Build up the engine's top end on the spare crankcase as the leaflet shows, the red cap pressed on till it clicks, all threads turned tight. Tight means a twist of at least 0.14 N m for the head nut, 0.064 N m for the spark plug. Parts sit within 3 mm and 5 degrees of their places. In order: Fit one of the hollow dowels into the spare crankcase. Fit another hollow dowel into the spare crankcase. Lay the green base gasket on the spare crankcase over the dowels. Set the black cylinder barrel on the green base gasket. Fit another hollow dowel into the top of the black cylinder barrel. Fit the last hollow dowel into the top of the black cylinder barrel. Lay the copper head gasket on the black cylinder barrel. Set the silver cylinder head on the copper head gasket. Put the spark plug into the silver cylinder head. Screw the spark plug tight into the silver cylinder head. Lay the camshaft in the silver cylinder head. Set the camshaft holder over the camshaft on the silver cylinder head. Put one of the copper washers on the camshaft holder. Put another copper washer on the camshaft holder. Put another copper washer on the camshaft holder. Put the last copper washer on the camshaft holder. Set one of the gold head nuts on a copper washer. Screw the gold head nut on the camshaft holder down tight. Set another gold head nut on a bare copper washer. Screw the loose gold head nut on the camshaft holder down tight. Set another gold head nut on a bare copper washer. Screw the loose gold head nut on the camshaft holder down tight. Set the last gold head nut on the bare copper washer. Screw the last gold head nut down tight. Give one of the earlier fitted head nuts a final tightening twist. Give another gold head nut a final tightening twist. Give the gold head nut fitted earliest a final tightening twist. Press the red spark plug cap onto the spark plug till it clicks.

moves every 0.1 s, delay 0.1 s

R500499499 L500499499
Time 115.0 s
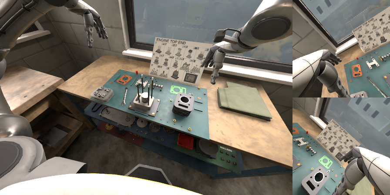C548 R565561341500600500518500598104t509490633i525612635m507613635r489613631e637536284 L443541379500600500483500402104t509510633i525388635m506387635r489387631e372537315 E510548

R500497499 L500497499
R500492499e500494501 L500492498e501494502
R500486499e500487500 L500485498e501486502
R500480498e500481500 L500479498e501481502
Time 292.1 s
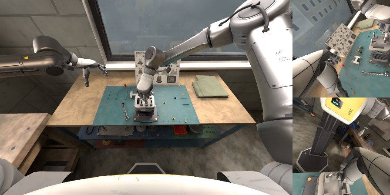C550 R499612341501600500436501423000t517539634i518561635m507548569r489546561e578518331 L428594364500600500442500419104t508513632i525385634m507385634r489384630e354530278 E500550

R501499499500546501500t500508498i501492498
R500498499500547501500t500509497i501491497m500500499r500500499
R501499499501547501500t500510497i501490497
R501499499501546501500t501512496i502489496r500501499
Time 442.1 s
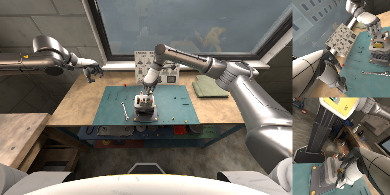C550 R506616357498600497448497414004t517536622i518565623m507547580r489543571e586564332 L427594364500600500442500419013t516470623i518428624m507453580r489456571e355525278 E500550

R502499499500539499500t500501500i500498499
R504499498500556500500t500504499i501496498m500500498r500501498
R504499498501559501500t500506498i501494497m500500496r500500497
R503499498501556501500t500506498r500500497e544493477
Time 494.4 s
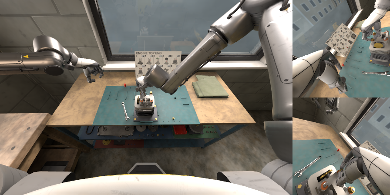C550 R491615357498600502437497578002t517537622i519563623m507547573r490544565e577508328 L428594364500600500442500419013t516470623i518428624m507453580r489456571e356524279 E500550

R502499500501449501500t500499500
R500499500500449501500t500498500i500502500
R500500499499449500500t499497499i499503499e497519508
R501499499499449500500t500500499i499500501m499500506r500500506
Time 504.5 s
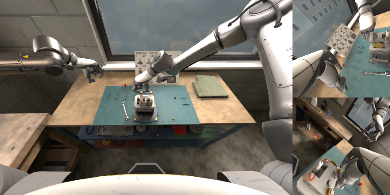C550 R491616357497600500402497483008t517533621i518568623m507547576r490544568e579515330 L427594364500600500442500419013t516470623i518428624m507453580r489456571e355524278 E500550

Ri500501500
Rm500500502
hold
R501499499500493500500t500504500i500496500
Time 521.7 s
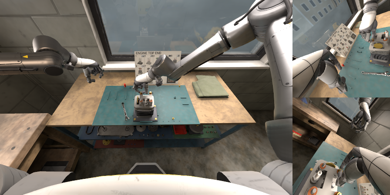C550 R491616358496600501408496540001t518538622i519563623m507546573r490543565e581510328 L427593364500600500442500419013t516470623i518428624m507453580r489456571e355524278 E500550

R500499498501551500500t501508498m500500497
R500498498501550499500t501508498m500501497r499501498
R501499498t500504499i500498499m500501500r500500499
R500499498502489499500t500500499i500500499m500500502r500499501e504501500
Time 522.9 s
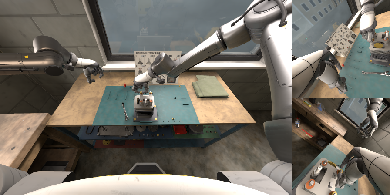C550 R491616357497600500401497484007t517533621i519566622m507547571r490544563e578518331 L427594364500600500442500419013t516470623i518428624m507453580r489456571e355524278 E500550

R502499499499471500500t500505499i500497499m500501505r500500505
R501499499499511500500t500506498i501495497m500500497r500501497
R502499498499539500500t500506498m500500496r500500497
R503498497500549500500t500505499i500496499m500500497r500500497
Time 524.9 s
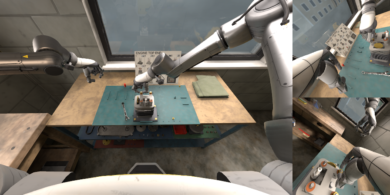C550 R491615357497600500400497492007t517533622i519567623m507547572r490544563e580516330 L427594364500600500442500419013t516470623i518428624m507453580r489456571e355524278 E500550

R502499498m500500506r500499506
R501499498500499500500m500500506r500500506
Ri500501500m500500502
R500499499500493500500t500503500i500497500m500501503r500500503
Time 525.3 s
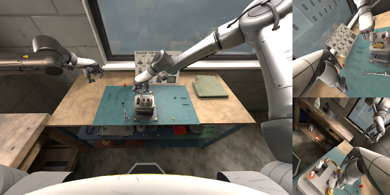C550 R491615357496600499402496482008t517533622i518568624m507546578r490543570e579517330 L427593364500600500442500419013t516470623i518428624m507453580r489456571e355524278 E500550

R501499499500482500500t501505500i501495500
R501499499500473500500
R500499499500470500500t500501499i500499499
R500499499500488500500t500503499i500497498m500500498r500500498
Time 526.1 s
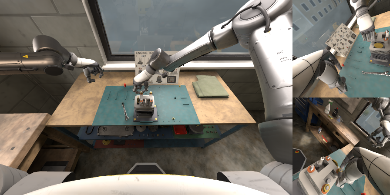C550 R491615357497600499401497485002t517537622i519563622m507547577r490543569e580515329 L428593364500600500442500419013t516470623i518428624m507453580r489456571e355524278 E500550

R501498497501551501500t500506498i500497498m500500497r500500497
R500498499501551500500t500506498i501496498m500500497r500500497
R500498499501550500500t500507498i501494498m500500497r500500497
R500499498501551500500t501507498i501495499m500500497r500501497e467485501
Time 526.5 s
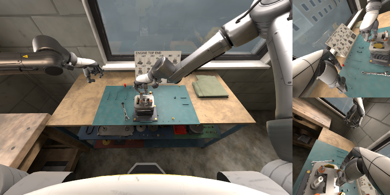C550 R491615357497600501417497556001t518537622i519562622m507547573r490543565e578508327 L427593364500600500442500419013t516470623i518428624m507453580r489456571e355524278 E500550

R500499498501551499500t501508498m500500497r500501497e461490503
R501498498502529499500t500504499i500498499m500500499r500500499e481501504
R500499498502489499500t500500499i500500499m500500502r500499502
R501499499501461499500t500499500i500500499
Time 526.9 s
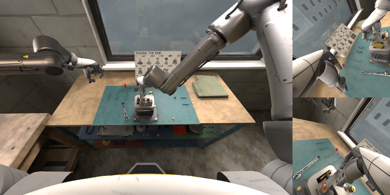C550 R492615357498600503454497589001t517537622i519563623m507547570r490544562e573508329 L428594364500600500442500419013t516470623i518428624m507453580r489456571e356524279 E500550

R503500500500451500500t500499500i500501500
R502500500500449500500t500499500i500502500
R501499500500448501500t500499500
R500499500499449501500t500498500i500502500
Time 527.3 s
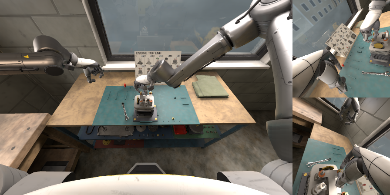C550 R491616357498600502408497538005t517535622i519564622m507547573r490543565e581512328 L427594364500600500442500419013t516470623i518428624m507453580r489456571e355524278 E500550

R500499500499449500500e488517509
R501499499499449500500t501503500i500499501m499500508r500500507
R502499499499449500500t501505500i500497501
R502499499499471500500i500497501
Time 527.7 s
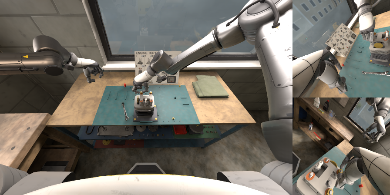C550 R491615357497600499410497457004t517536622i519565623m507547579r490543570e574518332 L427594364500600500442500419013t516470623i518428624m507453580r489456571e355524278 E500550

R501499499499511500500t500501499i500500499m500500501
R501499498500540500500t500503499i500497498m500500498r500501498
R502498497500549500500t500506498i500495497m500500496r500500497
R502498497500551501500i501495498r500500497
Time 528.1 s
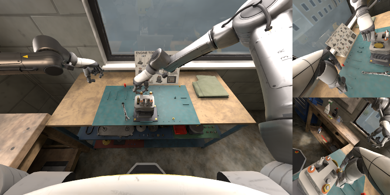C550 R491615357497600499401497485003t517536622i519564623m507547579r490544570e580515329 L428594364500600500442500419013t516470623i518428624m507453580r489456571e355524278 E500550

R501498498501551501500t500506498m500500497r500500497
R501499499501551500500t500507498i501494498m500500497r500500497
R500499498501551500500t500507498m500500497r500500497
R500499498501551500500t500507498m500500497r500500497
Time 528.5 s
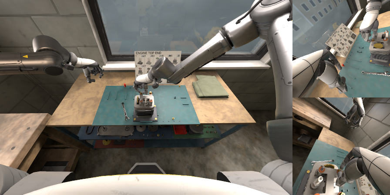C550 R491615357497600501417497556001t518537622i519562622m507547575r490543566e579509328 L427593364500600500442500419013t516470623i518428624m507453580r489456571e355524278 E500550

R500498498501551499500t501507498m500500497r500501497e460489503
R501499498501529499500t500504499i500498499m500500499r500500499
R500499498501490499500t500500499i500500499m500500502r500500502e503500500
R500499499501462500500t500499500i500500499
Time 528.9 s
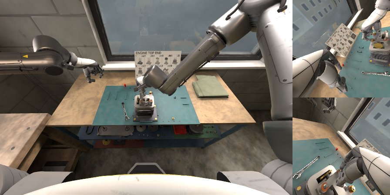C550 R492615357498600502455497589001t517537622i519562623m507547572r490544564e573507328 L428594364500600500442500419013t516470623i518428624m507453580r489456571e356524278 E500550

R503499500501453500500i500501500
R503499500500452500500t500499500
R501499500500451500500i500501500
R500499500500451501500t500497500i500502500
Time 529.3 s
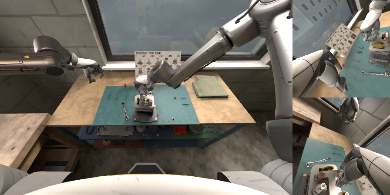C550 R491616357498600502409497542004t517535622i519564623m507547574r490544566e580511328 L427594364500600500442500419013t516470623i518428624m507453580r489456571e355524278 E500550

R500499500499452501500t500497500e494518508
R501499500499463501500t500498500
R503499499499481500500i499502500m500500502r500500502
R502499498r500500504
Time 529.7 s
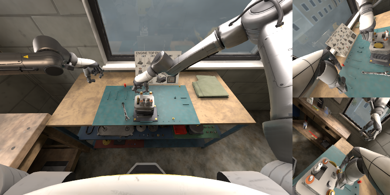C550 R491615357496600500401497484008t517533622i519566623m507547574r490544566e579516330 L427594364500600500442500419013t516470623i518428624m507453580r489456571e355524278 E500550

Ri499502501m500500502r500500504
Rm500500502r500500503
Rm500500502
R501499500500502500500i500501500m500500502
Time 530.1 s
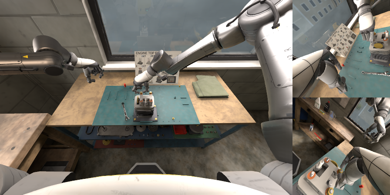C550 R491615357497600500402497482009t517533622i518568624m507547577r490544570e578516330 L427594364500600500442500419013t516470623i518428624m507453580r489456571e355524278 E500550

R501500500500510500500m500500502r500500501
R501501499500518500500t500501500i500498500m500500503
R501500498500514500500t501505500i501495500m500500502
hold
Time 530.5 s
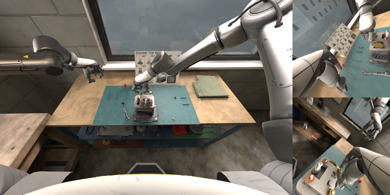C550 R491616357497600500400497499008t517533622i518568624m507547580r490544571e580514329 L427594364500600500442500419013t516470623i518428624m507453580r489456571e355524278 E500550

Rt501505500i501495500
Rt500500501i500495500
Rt500499500i500495500
Rt500501499i500499499
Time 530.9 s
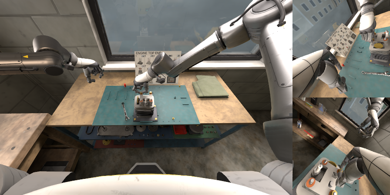C550 R491616357497600500400497500003t517536623i519563624m507547580r490544571e580514329 L427594364500600500442500419013t516470623i518428624m507453580r489456571e355524278 E500550

Rt501507498i501496498m500500499r500500499
Rt501511496i501492495m500500497r500500497
Rt501514495i502489494m500500496
R501499498500502501500t501512496r500500497
R501499498500511500500t501512496m500500497r500500497
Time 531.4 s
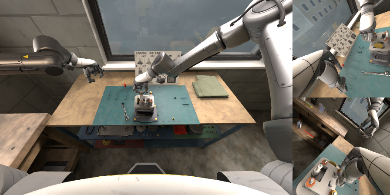C550 R491616357497600500400497501000t518538622i519562623m507547577r490544569e581515329 L427594364500600500442500419013t516470623i518428624m507453580r489456571e355524278 E500550

R501499498500520500500t501512496m500500497r500500497
R501498498501524500500t501512496m500500497r500500497
R502501498500525500500t501511496m500500497r500500497
R502504499500525500500t501511496m500500497r500501497
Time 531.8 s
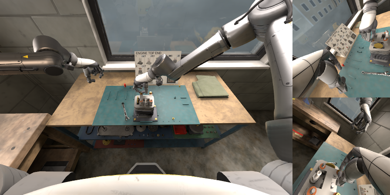C550 R491615358497600501404496529000t518538621i520558621m507547574r490544565e582511328 L427593364500600500442500419013t516470623i518428624m507453580r489456571e355524279 E500550

R501506499500525500500t501512496i500493498m499500497r500501497
R501506499500525500500t501512496m499500497
R502505499500525500500t501512496m499500497r499501498e487497502
R502505499500525500500t501513496m499500497e483498503
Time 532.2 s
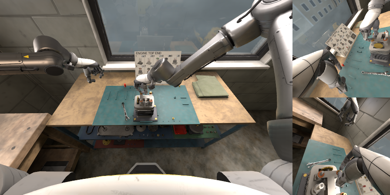C550 R491614358497600502424496564000t517537622i520558621m508549571r489545562e579509328 L427594364500600500442500419014t516470623i518428624m507453580r489456571e355524279 E500550

R502506499500526499500t501512496m499500497r500501499e482499504
R502506498500526499500t501513496r500501499e479499504
R502506498500525500500t501513496i501494498e477500504
R502506498500525500500t501513496m499499498
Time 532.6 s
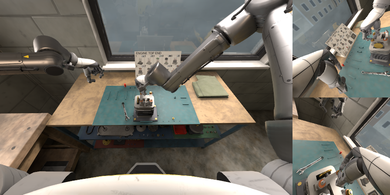C550 R491614358498600503448496585000t517537622i520557621m508549570r489546560e572506328 L427594364500600500442500419014t516470623i518428624m507453580r489456571e355524279 E500550

R501506498500524500500t501513496
R501506498500516499500t501513496
Rt501512496
Rt501508497i500498499m500499503r500499502
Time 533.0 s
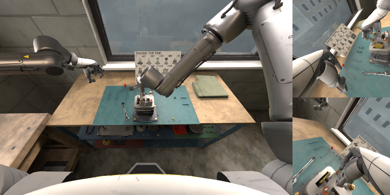C550 R491614358499600504473496596000t517537622i521558621m507548568r489546560e565505329 L427594364500600500442500419014t516470623i518428624m507453580r489456571e355524279 E500550

Rt500501499i499506502m500499506r500499506
Rt499496500i498511503m500497509r500497510
Rt499495501i497512504m500498508r500498509
Rm500500507
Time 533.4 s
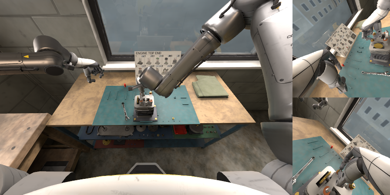C550 R491615358499600504473496596001t517536621i520561620m507545574r489544568e565505329 L427594364500600500442500419014t516470623i518428624m507453580r489456571e355524279 E500550

Ri497510505m500502504
Ri500501501m500501502
Ri500499500m500501501
hold
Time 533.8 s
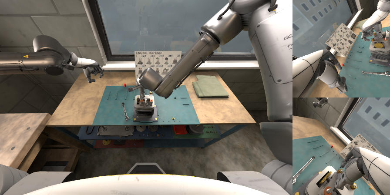C550 R492616357500600504473496596010t517532622i518571625m507546580r489543571e565506328 L428594364500600500442500419013t516470623i518428624m507453580r489456571e356524278 E500550

hold
R501499499500489501500
R501499499499478501500e521504499
R502499500499474500500
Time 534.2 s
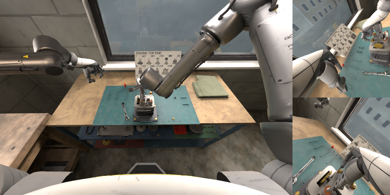C550 R492616357499600503463496593010t517532622i518570624m507547580r489543571e570507329 L428594364500600500442500419013t516470623i518428624m507453580r489456571e356524278 E500550

R502499500500475500500t500502500i500497500
R502500499500484501500t501505500i501494500
hold
Rt501505500i501494500
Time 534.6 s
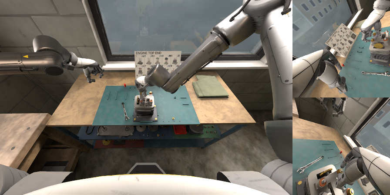C550 R491616357498600503439497579005t517535622i518567624m507547580r489543571e575508328 L427593364500600500442500419013t516470623i518428624m507453580r489456571e355524278 E500550

Rt500501500i500494500
Ri500494500
Rt500502499i500498499
Rt501508497i501494496m500500499r500500499
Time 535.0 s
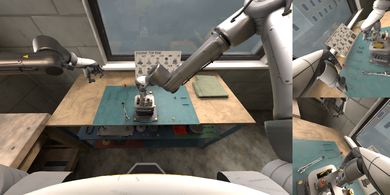C550 R491616357498600503439497579002t517536623i519562625m507547580r489543571e576508328 L427594364500600500442500419013t516470623i518428624m507453580r489456571e355524278 E500550

R501499498t501513496i502490494m500500497r500500497
Rt501515495i502488493m500500496
R501499498500501500500t501514495r500500497
R501499499500510500500t501513495i502488493m500500497r500500497
R500499499500519500500t501513495m500500497r500500497e481495502
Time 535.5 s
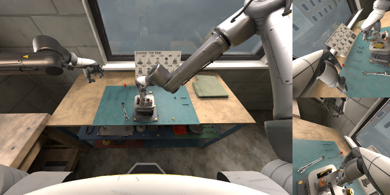C550 R491616357498600502441497580000t518538622i519561623m507547576r489543568e574508328 L427594364500600500442500419013t516470623i518428624m507453580r489456571e355524278 E500550

R501500498500524500500t501512496i502489495m500500497r500501497
R502504498500525499500t501513496m499500497r500501497
R502506498500524499500t501514495i501492497m499500497r500501497e472500502
R501506498500524499500t501514495m499500497r500501497e470500502
